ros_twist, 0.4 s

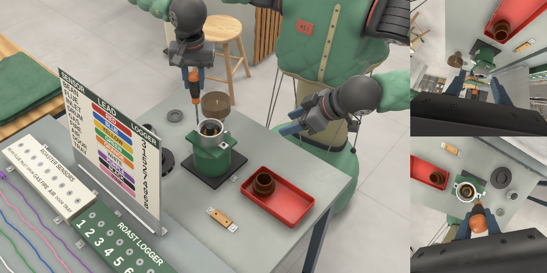R 673 -136 298, 0 0 -100, 47 -88 0, 28. L 624 123 240, 7 -71 -70, 99 10 0, 56. Camera 1343 394 989, -55 -42 -72, -56 83 -5

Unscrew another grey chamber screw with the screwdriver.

right_twist: {linear: {x: 0.000, y: 0.003, z: 0.012}, angular: {x: 0.00, y: 0.01, z: -1.56}}
right_gripper: {position: 0.000}
left_twist: {linear: {x: 0.000, y: 0.000, z: 0.000}, angular: {x: 0.00, y: 0.00, z: 0.00}}
left_gripper: {position: 0.056}
